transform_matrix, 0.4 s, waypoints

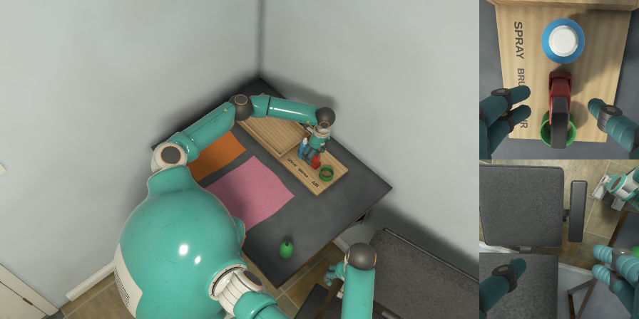R 349 -344 227, -1 0 -100, -49 87 0, 69, tips 0 -44 145, 12 43 146, -12 43 146. L 619 156 83, -2 0 -100, 99 16 -2, 60, tips 0 39 145, 12 -38 147, -12 -38 147. Base. Camera -111 -566 1550, 26 49 -83, 87 -50 -2
right matrix: -0.869 -0.494 -0.005 0.349 -0.494 0.869 -0.004 -0.344 0.006 -0.001 -1.000 0.227; gripper: 0.069; thumb: 0.000 -0.044 0.145; index: 0.012 0.043 0.146; middle: -0.012 0.043 0.146
left matrix: -0.163 0.987 -0.017 0.619 0.987 0.163 0.004 0.156 0.007 -0.016 -1.000 0.083; gripper: 0.060; thumb: 0.000 0.039 0.145; index: 0.012 -0.038 0.147; middle: -0.012 -0.038 0.147
base: 0.000 0.000 0.000

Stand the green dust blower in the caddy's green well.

right matrix: -0.875 -0.484 -0.005 0.349 -0.484 0.875 -0.003 -0.343 0.006 -0.001 -1.000 0.227; gripper: 0.070; thumb: 0.000 -0.045 0.146
left matrix: -0.163 0.987 -0.017 0.610 0.987 0.163 0.004 0.149 0.007 -0.016 -1.000 0.137; gripper: 0.074; thumb: 0.000 0.046 0.145; index: 0.012 -0.045 0.147; middle: -0.012 -0.045 0.147
